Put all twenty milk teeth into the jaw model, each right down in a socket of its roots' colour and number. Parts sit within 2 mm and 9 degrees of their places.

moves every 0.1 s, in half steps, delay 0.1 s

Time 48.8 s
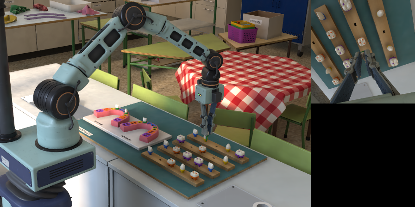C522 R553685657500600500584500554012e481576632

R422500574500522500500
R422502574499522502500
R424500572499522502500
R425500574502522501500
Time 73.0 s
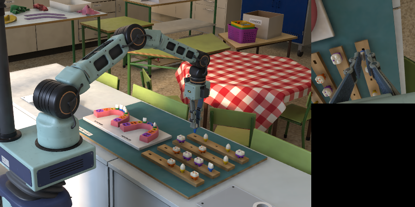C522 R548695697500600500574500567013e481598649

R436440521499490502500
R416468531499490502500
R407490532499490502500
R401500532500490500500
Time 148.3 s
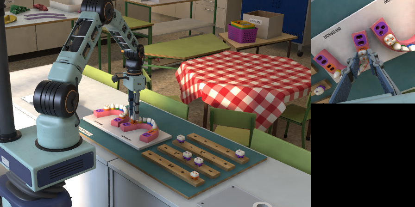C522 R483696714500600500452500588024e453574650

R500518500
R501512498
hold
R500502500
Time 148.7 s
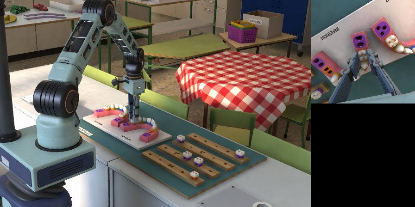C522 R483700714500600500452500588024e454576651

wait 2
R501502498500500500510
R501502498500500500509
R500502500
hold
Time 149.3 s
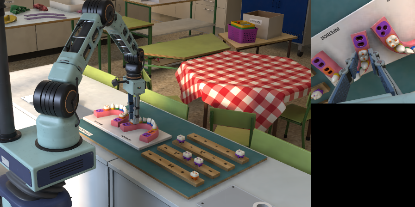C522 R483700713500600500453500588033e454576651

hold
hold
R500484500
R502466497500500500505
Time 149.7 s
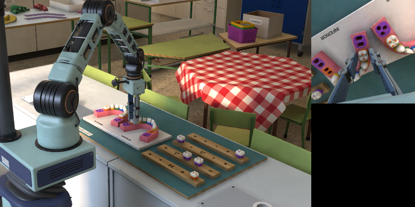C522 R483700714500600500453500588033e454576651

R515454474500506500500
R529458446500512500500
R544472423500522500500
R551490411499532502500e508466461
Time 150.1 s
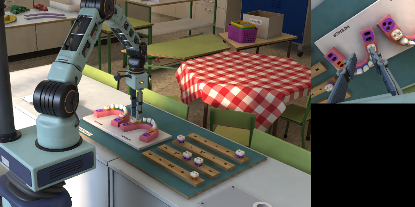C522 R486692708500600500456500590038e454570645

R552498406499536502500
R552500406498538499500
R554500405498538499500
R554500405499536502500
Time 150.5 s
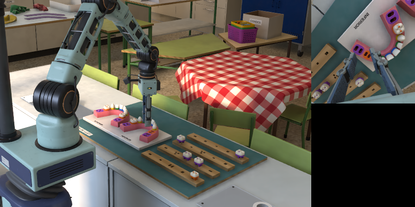C522 R498691685500600500485500599038e456563637

R554498405500536500500
R554498405498536499500
R552500404498536499500e515490474
R554500405498536499500e516492477
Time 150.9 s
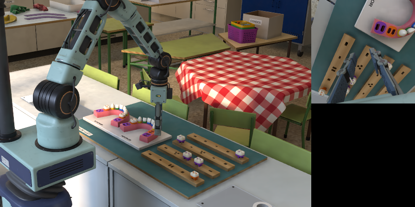C522 R510690664500600500512500599038e460559628

R552500406499536502500e520496475
R554500405499538502500
R552500406498536499500
R552500406498536499500
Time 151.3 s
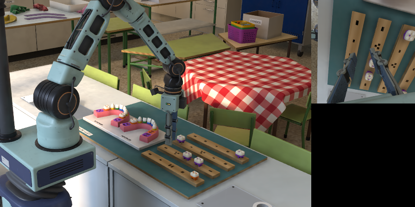C522 R522691644499600500539500592038e465557622

R552500406498536499500
R555500403498536499500
R552504406500536500500
R549510411500534500500e535516484
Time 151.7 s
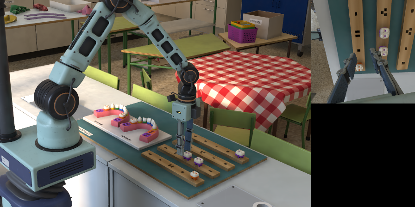C522 R533691623500600500562500578038e471558615

R537526433498526499500e536522495
R526540454498518499500
R514538475
R505526491500502500500
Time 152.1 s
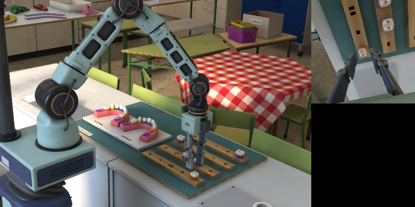C522 R540696610500600500575500566038e480562613

R499512502
R500504500
R500500500498500499500
hold
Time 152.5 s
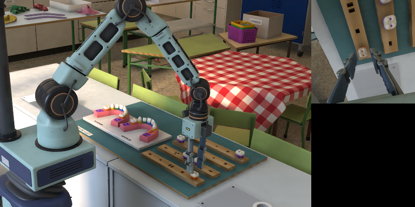C522 R540699609500600500575500566038e482564612

hold
R500508500
R499516502
R499522502
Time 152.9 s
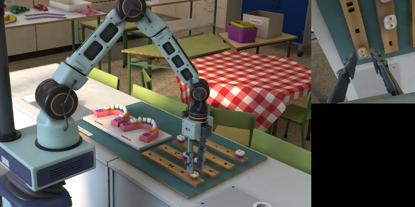C522 R541700609500600500576500566038e482565613

R500520500
R500516500
R500510500500500500479
hold
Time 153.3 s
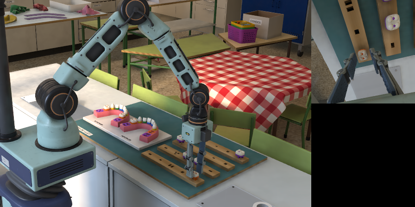C522 R540704610500600500575500566038e485567613

R500502500
hold
hold
hold
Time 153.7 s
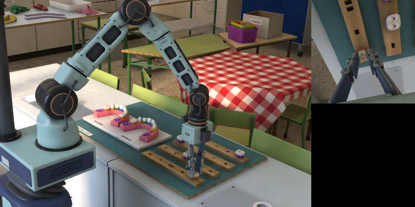C522 R540705609500600500576500566024e485567613

hold
R500484500500500500504
R500464500500502500500
R498434506500510500500
R495416516500520500500
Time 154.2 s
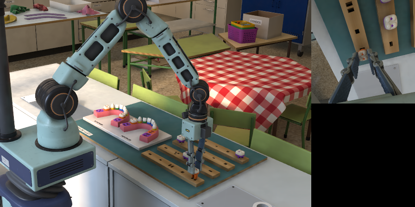C522 R540701609500600500576500565024e483565613

R485422536500530500500e441466517
R474440556500536500500
R465468574500538500500
R462490582500538500500
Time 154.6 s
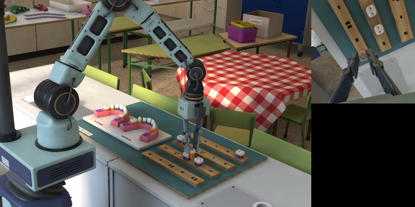C522 R536684619501600500589499545024e471558615

R462500585500538500500
R461500586500538500500
R462500585502538501500
R461502583502538501500e466510544
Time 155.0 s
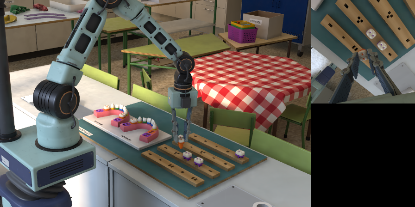C522 R528684637500600499598500518024e463557623

R459502585502540501500
R458500587500540500500
R462500585501538498500
R462500585501538498500
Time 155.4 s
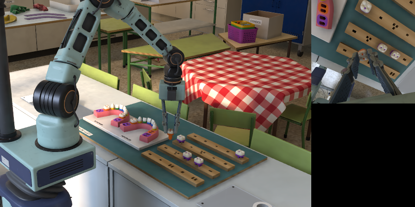C522 R519684656500600499599500488024e455559633

R459500585502538501500
R459500585502538501500
R461500583501538498500
R461500583501538498500e461526541
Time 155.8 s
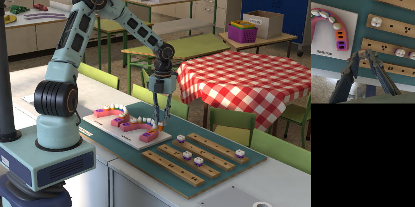C522 R510684674500600500592500461024e448563641

R466504577500532500500
R469508567502524501500
R480510542503514500500
R489510524
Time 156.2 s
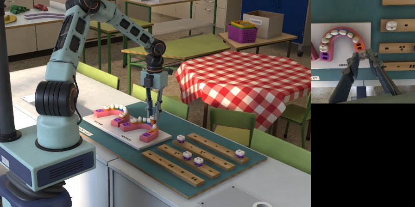C522 R503685690500600499581500442024e441569649

R497508510
hold
R501500498
hold
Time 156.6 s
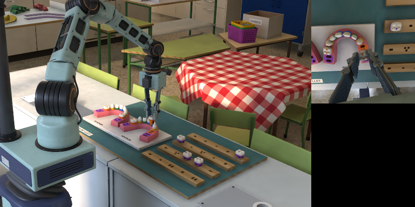C522 R502686692500600500581500441024e440570650

R498502499
R498514499
R500528500
R500536500499502502500
R500534500
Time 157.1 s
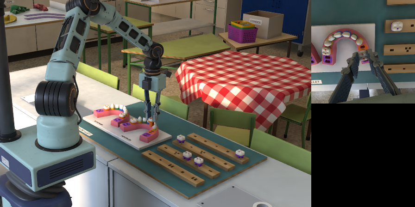C522 R502689692500600500581500441024e441571651

R500530500
R501526498
R500524500
R500522500
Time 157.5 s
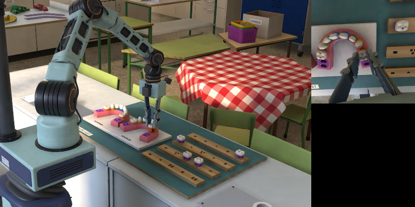C522 R502695692499600500580500441024e443575653

R498518499
R500512500
R500506500
hold
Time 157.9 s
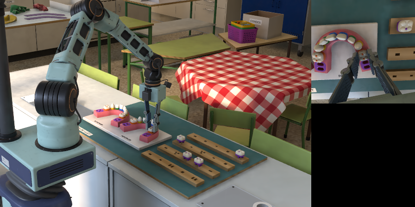C522 R502700692500600500580500441024e444576655

hold
R500502500498500499510
R500502500498500499509e492504504
Re493502502
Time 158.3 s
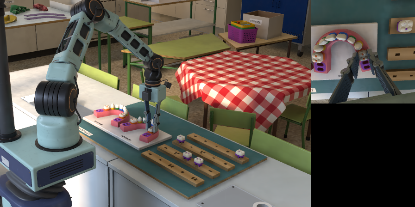C522 R502700692500600500580500441024e444577655

hold
hold
hold
R500484500
R501468498500498500508
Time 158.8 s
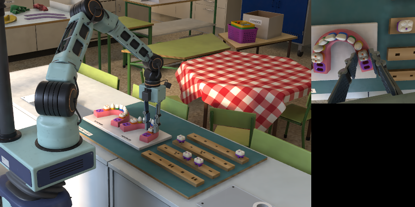C522 R502700692500600499580500441033e443577655

R507460498502492501500
R515464497500484500500
R525474494500474500500
R529488492500466500500
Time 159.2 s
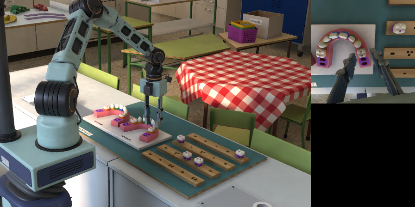C522 R503694691500600500583500444041e443573652

R533496490500464500500e524502496
R532498492500464500500
R530500490500464500500
R530500490500464500500
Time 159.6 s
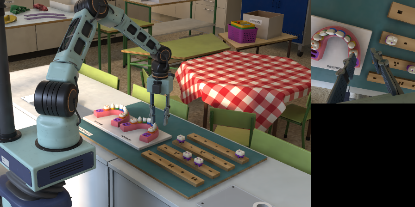C522 R510691689500600500595500470041e448573650

R532500492500464500500
R530500490500464500500
R532500492500464500500
R533500490500464500500
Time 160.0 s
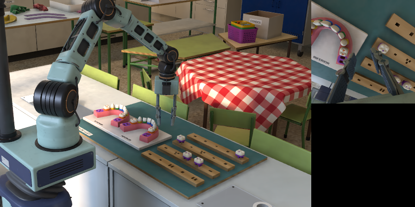C522 R517691687500600500600500497041e455573648

R530502490499464502500
R530502490500464500500
R530504490500464500500
R530506490500464500500e522510497
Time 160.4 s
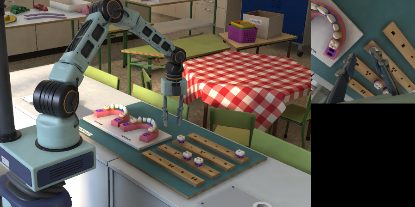C522 R523691685499600500598501521041e461574646

R529512492500464500500
R526516492500464500500
R521522493500464500500
R516526495500466500500
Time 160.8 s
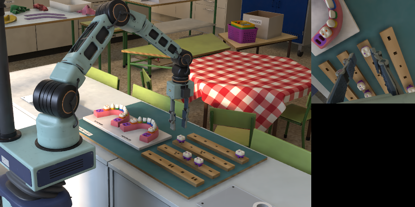C522 R530693683500600500587501550041e467577645

R510528497500476500500
R504524498500486500500
R502512501
hold
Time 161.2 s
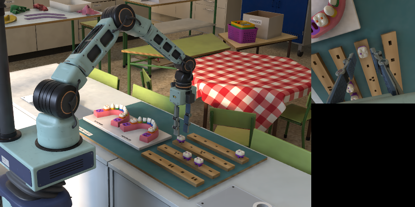C522 R533699682499600499576501565041e471580645

hold
hold
R498506499
R498514499
R498522499
